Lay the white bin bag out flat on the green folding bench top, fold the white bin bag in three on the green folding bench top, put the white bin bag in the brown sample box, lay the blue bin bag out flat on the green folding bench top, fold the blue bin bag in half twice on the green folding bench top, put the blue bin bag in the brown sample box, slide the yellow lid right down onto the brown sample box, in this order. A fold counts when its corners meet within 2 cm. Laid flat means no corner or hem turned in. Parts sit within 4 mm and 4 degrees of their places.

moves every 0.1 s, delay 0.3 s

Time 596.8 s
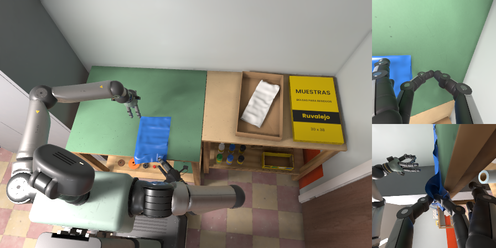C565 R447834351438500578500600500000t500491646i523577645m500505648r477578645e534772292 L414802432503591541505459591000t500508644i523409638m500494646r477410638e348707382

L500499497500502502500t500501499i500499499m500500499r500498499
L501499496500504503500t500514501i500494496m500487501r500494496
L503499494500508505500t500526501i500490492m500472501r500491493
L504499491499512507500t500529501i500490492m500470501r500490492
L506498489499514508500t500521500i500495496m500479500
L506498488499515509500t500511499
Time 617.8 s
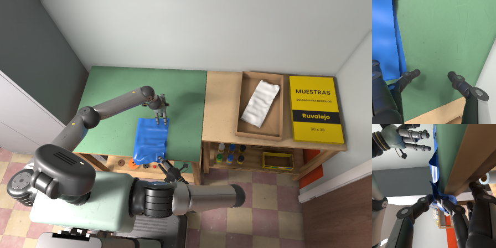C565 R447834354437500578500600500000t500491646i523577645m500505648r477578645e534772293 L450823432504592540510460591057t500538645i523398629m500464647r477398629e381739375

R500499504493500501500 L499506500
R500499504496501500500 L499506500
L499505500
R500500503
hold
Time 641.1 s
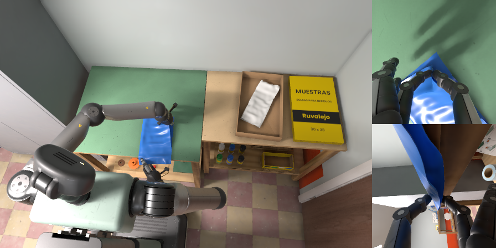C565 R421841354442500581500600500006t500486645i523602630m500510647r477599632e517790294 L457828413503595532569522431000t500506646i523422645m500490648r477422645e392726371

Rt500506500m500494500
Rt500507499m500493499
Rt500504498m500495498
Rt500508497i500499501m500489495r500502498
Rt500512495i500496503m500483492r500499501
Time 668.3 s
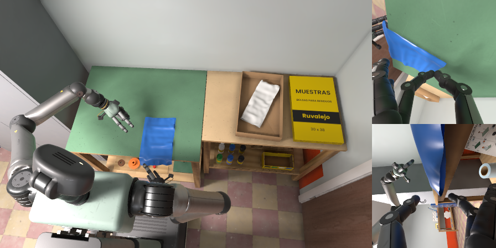C565 R427840343441500581500600500059t500461645i523603629m500537647r477602629e521787288 L402809409554584492468529590000t500509645i523409638m500495647r477409638e306743369

R504500493500499500500 L497502491489486497500
R505500493 L498503492490486497500m500503498
R507500494 L500503492489485497500
R509500495 L501503492488486498500
R511499496 L503504493488487498500
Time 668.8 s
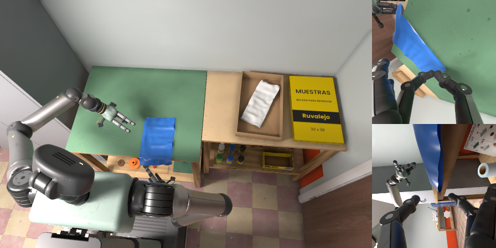C565 R430840339441500580500600500059t500461645i523603629m500537647r477602629e522786286 L400810405560579492447548570000t500509645i523409638m500495647r477409638e301748364

R512500497e506494502 L505505494488487498500
R513500498500499500500 L506505495487487499500
R514500499 L507505495487487499500
R514499498 L507505494487487498500
R514499498 L506505494487487498500e501507497
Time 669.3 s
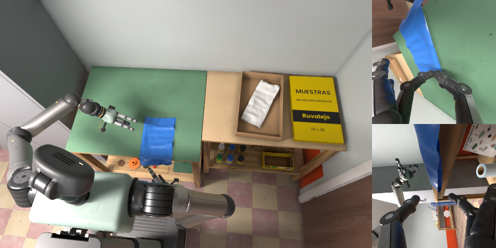C565 R435841337440500580500600500059t500461645i523603629m500537647r477602629e525783285 L402813401566575492434563541000t500509645i523409638m500494646r477409638e298753360

R514499498500499500500 L506505494487487499500
R514499498 L506505494487487499500
R514500498 L506505495487487499500
R514500498 L506505495487487498500
R514499498501499500500 L506505495487487498500
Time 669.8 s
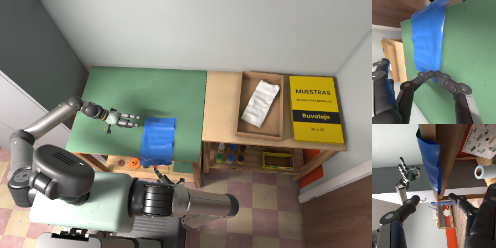C565 R442841337439500580500600500059t500461645i523603629m500537647r477602629e529779284 L405815399570571490430570510000t500509645i523409638m500494646r477409638e299758359

R513499498 L506505494487487499500
R513500499 L507505494487487499500
R512500499e505494495 L508506494487487499500
R509499500e505494494 L509506495487488500500
R506499501e503495497 L511507495486488500500
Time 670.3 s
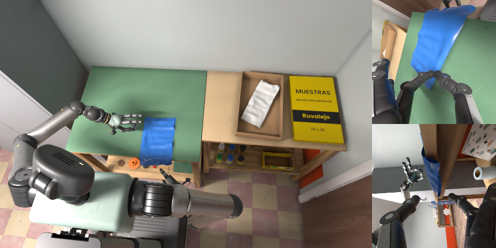C565 R451841336438500578500600500059t500461645i523603629m500537647r477602629e532776283 L409819396574567490434569471000t500509645i523409638m500494646r477409638e300763355

R505499501 L512508496486488501500t500498499
R503500502 L512508496486488501500
R502500502 L513507496487488501500
R502499502 L512507496488489502500
R502499502500499499500 L511505497489490501500
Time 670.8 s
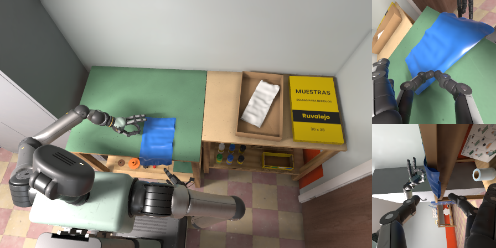C565 R456841337438500578500600500059t500461645i523603629m500537647r477602629e534774281 L415823394576564491445557439000t500509645i523409638m500494646r477409638e304769354

R501499501 L508505498492493501500
R500499500500500500500 L505503498495496501500
hold
L499499499499499500500
hold
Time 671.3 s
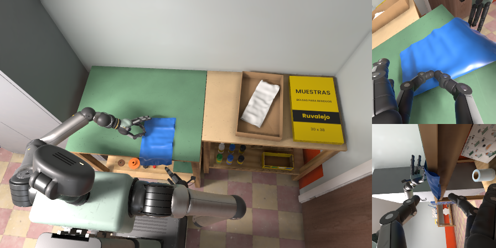C565 R457841338437500578500600500059t500461645i523603629m500537647r477602629e534773282 L422827393576564492457540419000t500509645i523409638m500494646r477409638e309774353

hold
R499500502 L499500499
R498500504 L499501500
R496499508 L499502501t500499499
R494499512 L499503502
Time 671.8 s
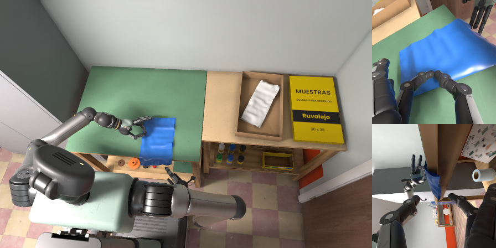C565 R457840338438500578500600500059t500461645i523603629m500537647r477602629e534773282 L422827393576564492459538417000t500509645i523409638m500494646r477409638e310774353

R493499516 L499503502
R493499518 L500504502t500498499
R494499516 L500504502
R494499513 L499503502
R495499509 L499501501
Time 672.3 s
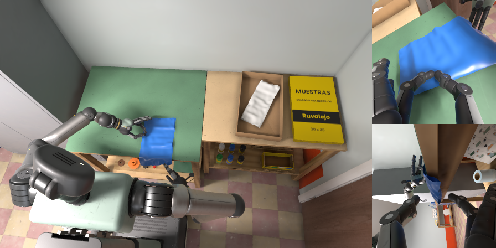C565 R455841344438500578500600500059t500461645i523603629m500537647r477602629e534774284 L422829394576564492459538417000t500509644i523409638m500494646r477409638e310774353

R497499505 L499501500
R499499502
hold
Rt500502500m500498500
Rt500505500m500495500
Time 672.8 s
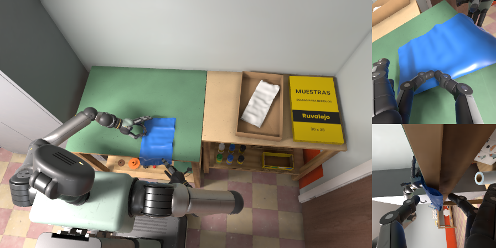C565 R452841351438500578500600500059t500461645i523603629m500537647r477602629e533775287 L422831395576564491459538417000t500509644i523409638m500494646r477409638e311775354

Rm500495500
Rt500505500m500495500
Rt500506500m500495500
Rt500506500m500495500
R499499500t500506500m500494500 Lm500504499
